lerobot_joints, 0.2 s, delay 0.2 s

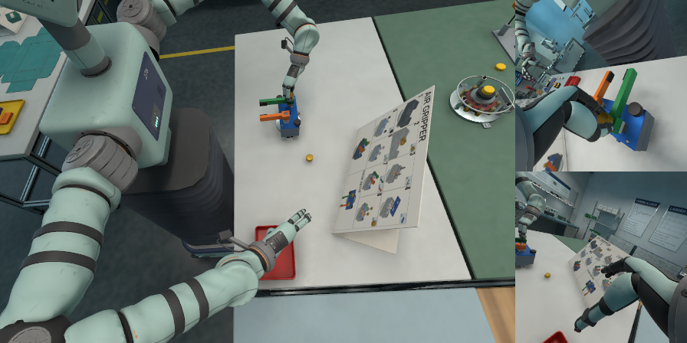R joints 109 105 -142 123 -137 -17 -107, 387 -306 1087, 14 50 -85, 88 32 34, 81, tips 13 -10 103, 18 89 104, 3 90 105. L joints 94 53 -122 81 -38 66 48, 443 198 985, 0 0 -100, 50 87 0, 18, tips 13 -25 104, 13 -55 104, 2 -54 104. Torso joints 359. Base. Camera 381 -484 1714, -8 46 -88, 99 -4 -12
{"right_j1.pos": 108.9, "right_j2.pos": 105.4, "right_j3.pos": -141.8, "right_j4.pos": 122.6, "right_j5.pos": -137.3, "right_j6.pos": -16.9, "right_j7.pos": -107.2, "right_grip.pos": 100, "right_thumb_x.pos": 12.6, "right_thumb_y.pos": -10.3, "right_thumb_z.pos": 103.3, "right_index_x.pos": 17.8, "right_index_y.pos": 89.0, "right_index_z.pos": 104.3, "right_middle_x.pos": 3.4, "right_middle_y.pos": 89.6, "right_middle_z.pos": 105.3, "left_j1.pos": 93.9, "left_j2.pos": 52.7, "left_j3.pos": -121.7, "left_j4.pos": 81.4, "left_j5.pos": -38.2, "left_j6.pos": 65.7, "left_j7.pos": 47.6, "left_grip.pos": 22, "left_thumb_x.pos": 13.0, "left_thumb_y.pos": -24.7, "left_thumb_z.pos": 103.6, "left_index_x.pos": 13.1, "left_index_y.pos": -55.3, "left_index_z.pos": 104.5, "left_middle_x.pos": 2.3, "left_middle_y.pos": -54.5, "left_middle_z.pos": 104.3, "t1.pos": 358.9, "forward.pos": 0.0, "left.pos": 0.0, "turn_left.pos": 0.0}

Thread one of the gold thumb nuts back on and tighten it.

{"right_j1.pos": 108.9, "right_j2.pos": 105.3, "right_j3.pos": -141.8, "right_j4.pos": 122.5, "right_j5.pos": -137.2, "right_j6.pos": -17.1, "right_j7.pos": -107.2, "right_grip.pos": 100, "right_thumb_x.pos": 12.6, "right_thumb_y.pos": -10.3, "right_thumb_z.pos": 103.3, "right_index_x.pos": 17.8, "right_index_y.pos": 89.0, "right_index_z.pos": 104.3, "right_middle_x.pos": 3.4, "right_middle_y.pos": 89.6, "right_middle_z.pos": 105.3, "left_j1.pos": 94.1, "left_j2.pos": 50.0, "left_j3.pos": -121.7, "left_j4.pos": 78.2, "left_j5.pos": -41.9, "left_j6.pos": 72.3, "left_j7.pos": 40.5, "left_grip.pos": 3, "left_thumb_x.pos": 6.2, "left_thumb_y.pos": -53.2, "left_thumb_z.pos": 90.1, "left_index_x.pos": 16.7, "left_index_y.pos": -32.4, "left_index_z.pos": 94.5, "left_middle_x.pos": 3.7, "left_middle_y.pos": -45.5, "left_middle_z.pos": 100.6, "t1.pos": 359.0, "forward.pos": 0.1, "left.pos": 0.0, "turn_left.pos": 0.0}
